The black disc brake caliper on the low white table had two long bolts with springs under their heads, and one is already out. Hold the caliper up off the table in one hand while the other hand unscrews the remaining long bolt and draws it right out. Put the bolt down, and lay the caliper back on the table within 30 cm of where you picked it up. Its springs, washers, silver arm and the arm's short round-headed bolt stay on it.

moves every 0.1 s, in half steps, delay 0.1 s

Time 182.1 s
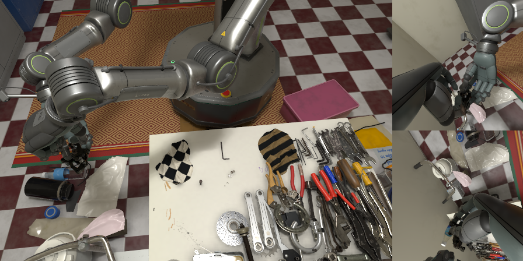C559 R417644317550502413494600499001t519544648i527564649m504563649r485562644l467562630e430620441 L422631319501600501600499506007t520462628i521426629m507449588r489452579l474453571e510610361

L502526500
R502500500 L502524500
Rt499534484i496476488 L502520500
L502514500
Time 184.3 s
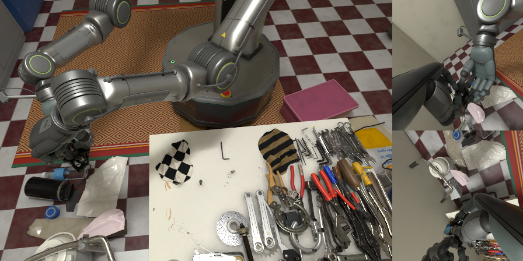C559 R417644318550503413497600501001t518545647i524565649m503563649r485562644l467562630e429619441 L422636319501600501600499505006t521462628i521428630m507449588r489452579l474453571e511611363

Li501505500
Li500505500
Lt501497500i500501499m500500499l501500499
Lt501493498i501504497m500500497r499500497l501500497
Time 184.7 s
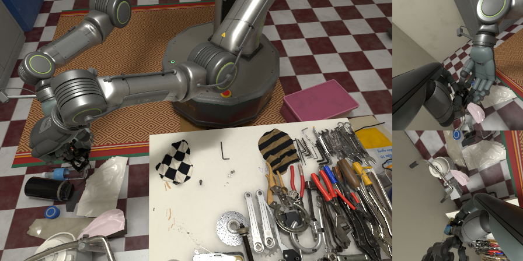C559 R417644318550503413497600501001t517545647i524564649m503564649r485563644l467562630e430619441 L422636319501600501600499505005t520463628i522433631m507449588r489452578l474453571e511611363

Lt502489496i502508495m500500496r500500496
Lt501489496i501509495m500500496l501500497
Rt498534484m502489494r501495498 Lt500491497i501509496m500500496r500500497l501499497
Lm500500496r500500497l501499497
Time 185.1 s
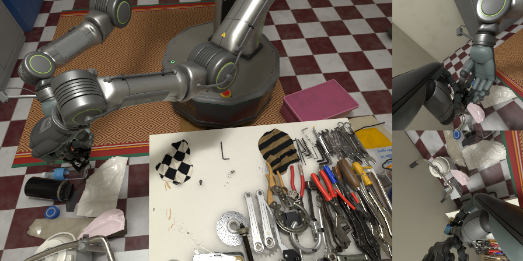C559 R418644318550503413497600501001t517545647i524564649m503564649r484563644l467562630e430620441 L422637319501600501600499505000t521458626i522435628m508448584r489452575l475453568e511611363

L502502500500498500500t501492497i502509496m500500496r500500497l500500497
L502502500500484500500t502491497m500500496r500499497l500500497
L502502500500468500500m500500496r499499497
L502502500498454500500i501509495r499499497l500499497
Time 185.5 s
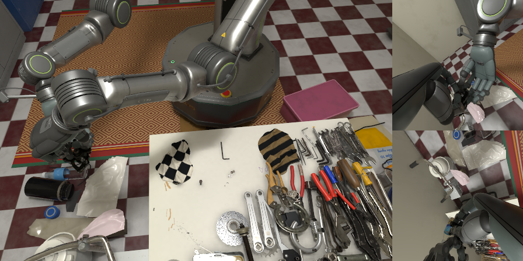C559 R417644318550503413497600501001t517545647i524564649m504564649r484563645l467562630e430620441 L422637319501600501600498507000t521457627i523435629m508448579r489452571l475453564e511612363

L502502500498448500500m500499498r500499497
L504502501498446500500
L504502503498446500500t502491496i502510495m500498498r500498499l500499499
L502502502498446500500
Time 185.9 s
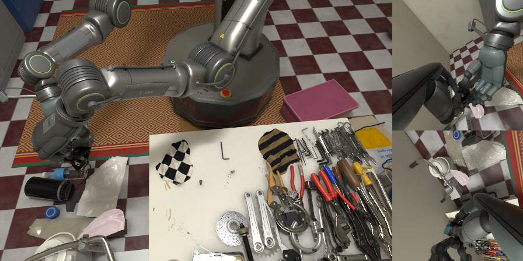C559 R417644318550502413497600501001t517545647i524564649m504564649r484564645l467562630e429620441 L422637319501600501593498536000t521455627i523437628m508447575r489451568l475451561e510617370

L502502502498446500500
L501500504498444500500t501492497r499499499
L501500504498444500500
L501500504498444498500
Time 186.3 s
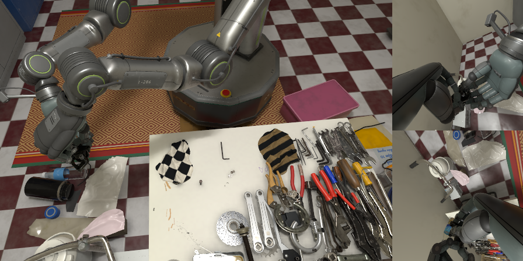C559 R417644318550502414497600501001t517545647i524564649m504564649r484563645l467562630e429620441 L423637319501600501581498558000t521454626i523439628m508446574r488449567l474451561e508619374

L501502504498446498500t501492497i501508497
L499500504498446498500
L499502504498446500500
L499502504498444500500t502491496i502508496
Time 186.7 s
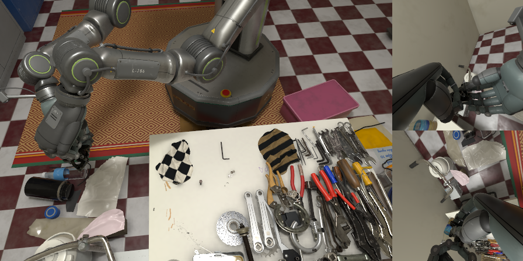C559 R417644318550502414497600501001t517545647i524565649m504564649r485563644l467562630e429619441 L423637319501600501558498582000t520453627i523441628m508446574r488449567l474451561e503619381

L500502502498448500500t502490495i502509495
L500502502498462498500
hold
L502502502500490500500
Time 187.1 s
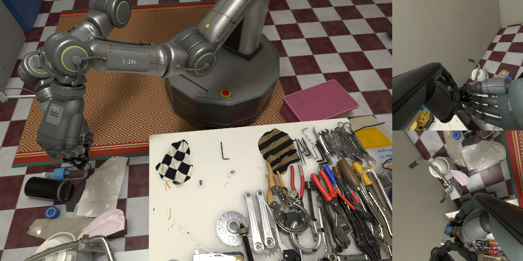C559 R417644318550502414497600501001t517545647i524565649m504564649r485563644l467562630e429619441 L423636320501600501537499593000t519452627i523441628m508446574r488449567l474451561e499618384

hold
hold
hold
Lt503492496i502507496
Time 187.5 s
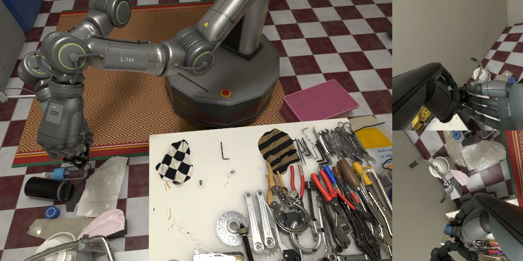C559 R417644318550502414497600501001t517545647i524565649m504564649r485563644l467562630e429619441 L423636320501600501533499594000t519452627i523441628m508446574r488449567l474451561e499618384

Lt501497499i501502499
Lt499501500i498500500
Lt499502500i496499500
Li499499500
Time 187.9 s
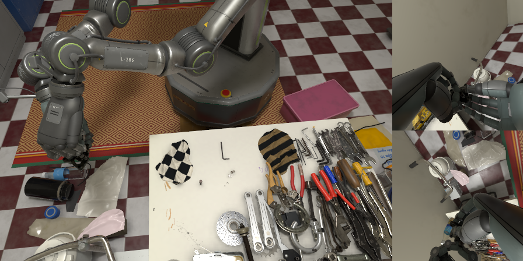C559 R417644318550502414497600501001t517545647i524565649m504564649r485563644l467562630e429619441 L423636320501600501533499595000t518452626i523440629m508446574r488449567l474451561e499618385

Lt502502501i500498500
Lt502505501i500496500
Lt502510502i498491501m500502503r500501502l500501502
Lt503515502i498487501m500501507r501504504l500501504
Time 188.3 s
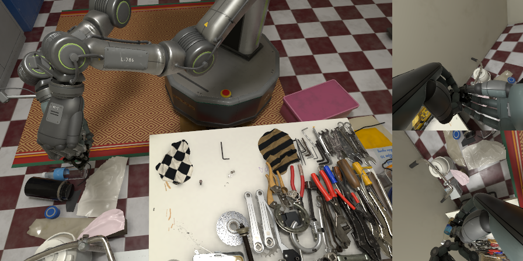C559 R417644318550502414497600501001t517545647i524565649m504564649r485563644l467562630e429619441 L423636320501600501533499595000t518455626i523438628m508446574r488449567l474451561e499618384

Lt504515503i498487501m500501507r500502507l501503505
Lt502507501i499492501r500501504l501502506
Lt500498500i500498501m500500507r500500503l500500504
Lt499494499i500501500r500500502l501500504
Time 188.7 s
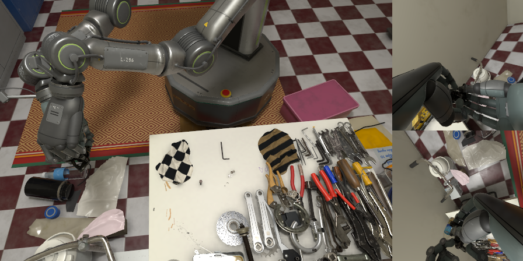C559 R418644318550502414497600501001t516545647i524565649m504564649r485563645l467562630e430619441 L423637320501600501533499595016t521469629i521424630m508448582r488452573l474454567e499618385

Lt499495499m500500505r500500502l501500502
Lt500497500i500501500r500500502l501500502
Lr500500502l500500501
Lt500499500r500500503
hold
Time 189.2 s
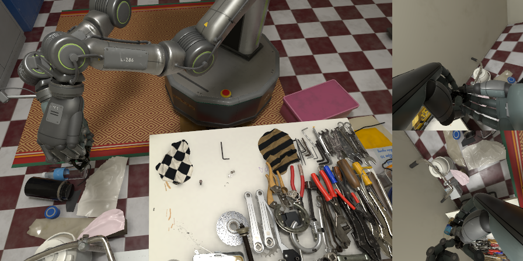C559 R417644318550503413497600501001t516545647i524565649m504564649r485563645l467562630e430619441 L423637320501600501533499595008t521463628i521425630m508448588r488452578l474453571e499617385

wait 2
R502498502502500500500 L499502504496514501500
R502498502504502501500 L499502506492528503500
R502498502504502503500 L499504506491542505500
R502500502506502503500 L499502504494548503500
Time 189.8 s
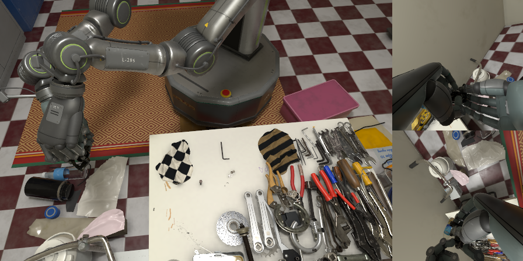C559 R417644318550503413497600502001t516545647i524565649m504564649r485563645l467562630e430619441 L423637320501600499538500593008t521463628i521425630m508448588r488452579l474453571e500619385

R502500502506502503500 L500502500497550504500
R500500502506502503500 L500500500500550502500
L500500498502550502500
L502500498502550502500
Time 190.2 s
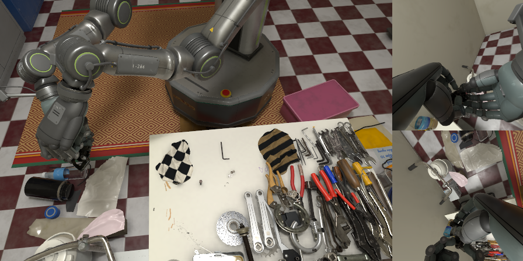C559 R417644318549507413495600505001t516545647i524565649m504564649r485563645l467562630e430619441 L422637320499600497563503577008t521463628i521425630m508448588r488452579l474453571e505622382

L502500500502552502500
L502500498502552502500
L502500500502552502500
L502500498502550502500
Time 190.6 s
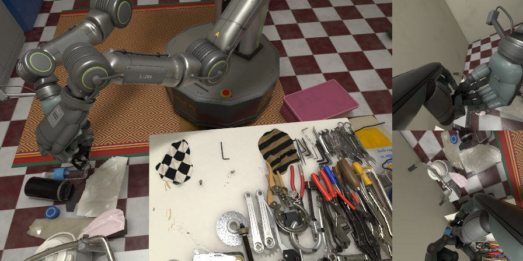C559 R417644318548508413495600506001t516545647i524565649m504564649r485563645l467562630e430619441 L422637320498600498582503557008t521463628i521425630m508448588r488452579l474453571e509621376

L500500500502550502500
L500498498502548502500
L500498498502536502500
hold
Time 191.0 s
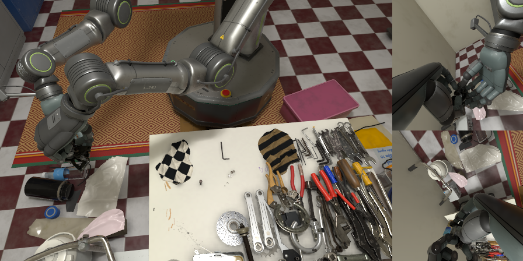C559 R417644318548508413495600506001t516545647i524565649m504564649r485563645l467562630e430619441 L422637320497600499594503533008t521463628i521425630m508448588r488452579l474453571e512618370

hold
hold
L502500500
hold
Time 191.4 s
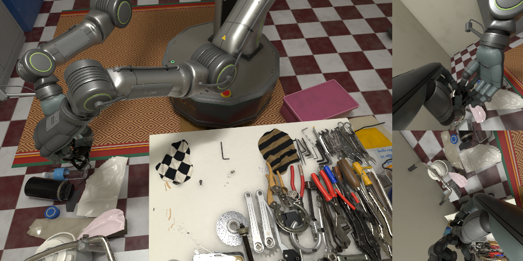C559 R417644318548508413495600506001t516545647i524564649m504564649r485563645l467562630e430619441 L422637320497600499596503527008t521463628i521425630m508448588r488452579l474453571e512618369

hold
hold
L502502502
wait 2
Lt500498500i500504500
Lt500496500i500505500
Li501505500
Lt500497500i501505500
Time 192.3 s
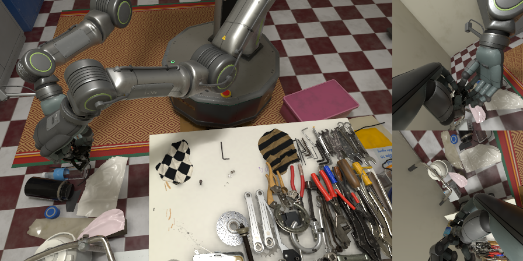C559 R417644318548507413495600506001t516545647i524564649m504564649r485563645l467562630e430619441 L422637320497600500596503527004t521460628i521429630m508448588r488452579l474453571e512618369

Rt500533485i499475488r501494497 Lt500498500i501505500
Lt500497500i500505500
Lt500501499i500501499
Rt500534484i497478489 Lt500497498i500503498m500500499r500500499l501500499
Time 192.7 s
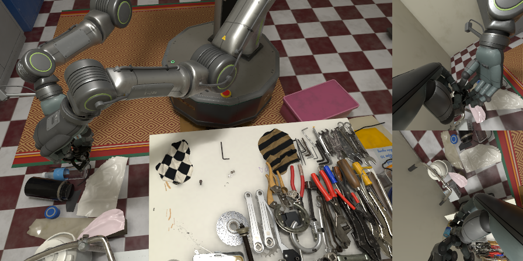C559 R417644318548508413495600506001t517544648i526564649m504564649r484563645l467562630e430619441 L422637320497600500596503527000t521458629i522434631m508448588r488452579l474453571e512618369

Lt501493496i501506496m500500496r500500496l501500497
Lt501491496i501508496
Lm500500496r500500496l501500497
Lt501491496i502508496m500500496r500500497l501499497
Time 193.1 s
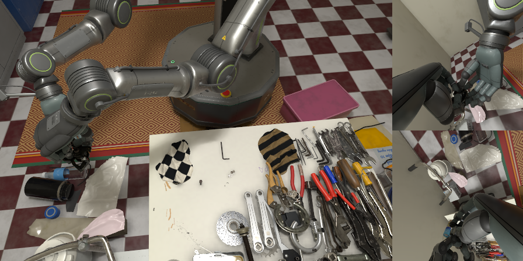C559 R417644318548507413495600506002t517544648i527563649m504563649r484563644l467562630e430619441 L422637320497600500596503527000t521457627i522435629m508448585r488452575l475453568e512618369

Lm500500496r500500497l501499497
Lm500500496r500499497l500500497
Lm500500496r500499497l500500497
hold
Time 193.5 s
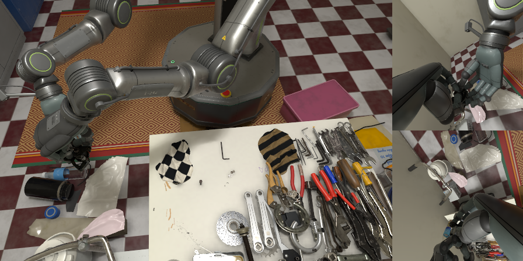C559 R417644318548507413495600506002t517544648i527564649m504563649r484563644l467562630e430619441 L422637320496600499596504527000t521457627i523435629m508448580r489452572l475453564e512618369

Lm500499497r499499497l500499498
L502500500500492500500
L502500500500480500500
L502500500500466500500m500499499r500498499l500499499
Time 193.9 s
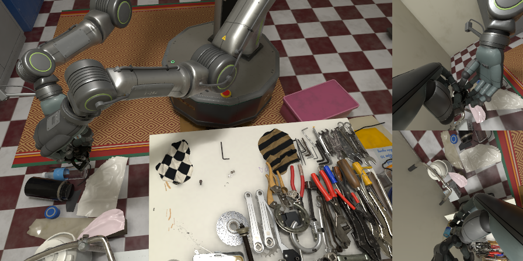C559 R417644318548507413495600506002t517544648i527563649m504563649r484563644l467562630e430619441 L422637320496600499596504529000t521457627i523435630m508447576r488451568l474452562e512619370

R502500500 L502500500500458500500
Rt501535484 L502500500500454500500
L502500500498452498500
L502500500498452498500
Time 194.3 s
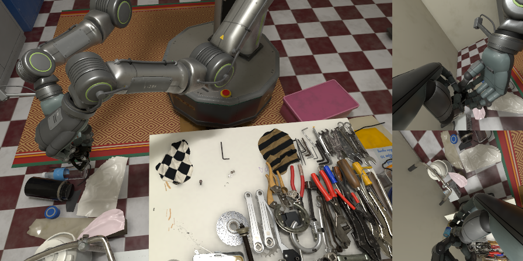C559 R417644318548508413495600506002t517544648i527564649m504563649r484563644l467562630e430619441 L422637320497600499588503546000t520457627i523435629m508446575r488449567l474451561e511621374

L502500502498452498500
L502500500498460498500
L502500500498472500500
hold
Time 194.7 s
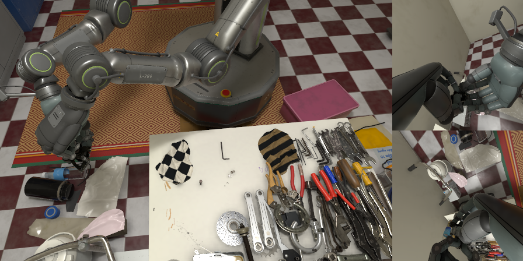C559 R417644318549508413495600506002t517544648i527564649m504563649r484563644l467562630e430619440 L422637320498600498573503569000t519457627i523435629m508446575r488449567l474451561e507622380

L502500500500494500500t503492497i500506497r500499499l500499500
Lt503495498i499503498m500500499
Lt503496499i499503499
Lm500501500
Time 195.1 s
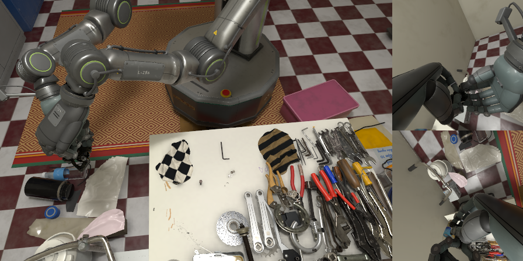C559 R417644318549508413495600506002t517544648i527563649m504563649r484563644l467562630e430619440 L422637320498600498570503572000t520457628i522435629m508446575r488449567l474450561e506622381

Lt501498499i500502499m500500501
Lt499500500i500500499
hold
Rt502535484 Lt499501500i500499500
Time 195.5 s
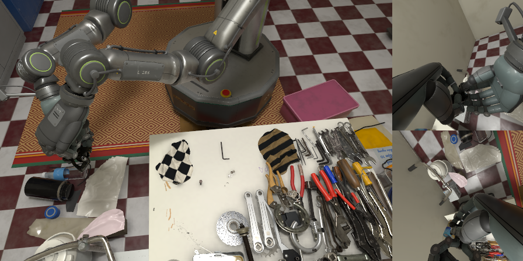C559 R417644318548508413495600506002t517544648i527563649m504563649r484563644l467562630e430619441 L422637320498600498570503572000t520458628i522434629m508446575r488449567l474450561e506622381

Li500499500
Lt500501499i500499500
Lt500505499i499495499r500500501
Lt500506500i499493500m500501506r500500504l500500503
Lt500503500m500502509r500503507l500502504
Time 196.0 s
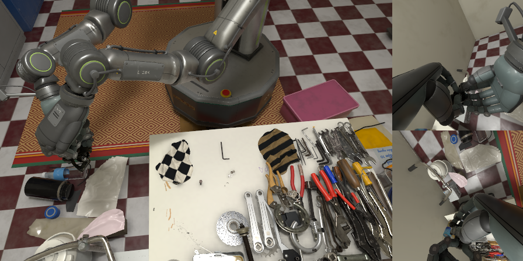C559 R417644318548508413495600506002t517544648i527563649m504563649r484563644l467562630e430619441 L422637320498600498570503572006t520462627i522430629m508446575r488449567l474450561e506622381

Lt501499501m500502509r500505506l501503507
L502500500500508500500t501498500m499501506r500502506l501502504
L503500496500522500500r500500505
L503500496500536502500m500500503r500500502l500500502
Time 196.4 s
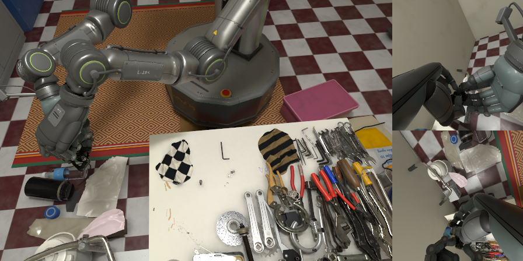C559 R417644318548508413495600506002t517544648i527563649m504563649r484563644l467562630e430619441 L422637320498600498570503571008t521463628i521426629m508449585r488453575l474453567e506622380

L503500496500544502500r500500502
L502500498500548502500l500500502
L500498498502550502500
L500500498502550502500l501500501
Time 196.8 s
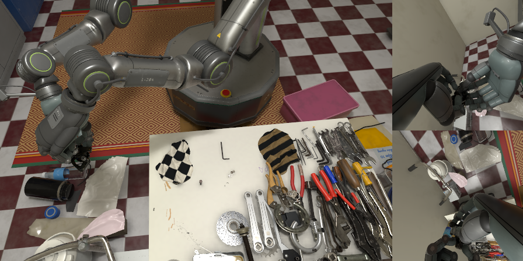C559 R417644318548508413495600506002t517544648i527563649m504563649r484563644l467562630e430619441 L422637320498600498583503555007t521462628i521426629m508449588r488452578l474453569e509621376

L500498498502548502500l501501501
L500498500502540502500
L502500500
hold
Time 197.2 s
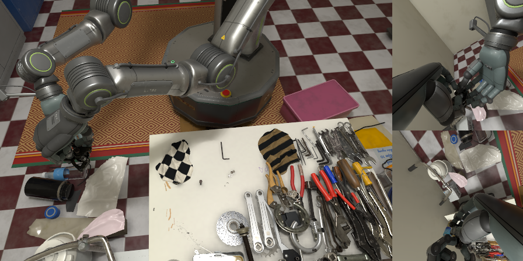C559 R417644318548508413495600506002t517544648i527563649m504563649r484563644l467562630e430619441 L422637320497600499595503532007t521462628i521426629m508449588r488452579l475453571e512618370

Rt503535484i496477489r502493497
hold
hold
R504502501499500496500 L502500498500504500500
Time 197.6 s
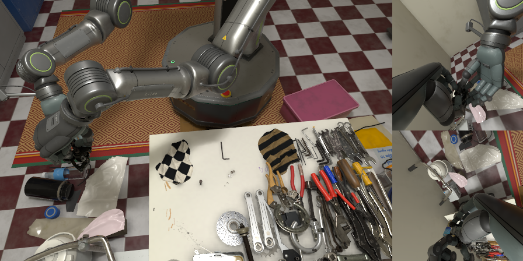C559 R417644318548508413495600506002t517544648i527563649m504563649r485563644l467562630e430619441 L422637320496600500596504527007t521462628i521426629m508449588r488452579l475454571e513618368

R504502499495500491500 L504498499500506502500
R506504497494500487500
R506504497492500487500
R504504499493500489500
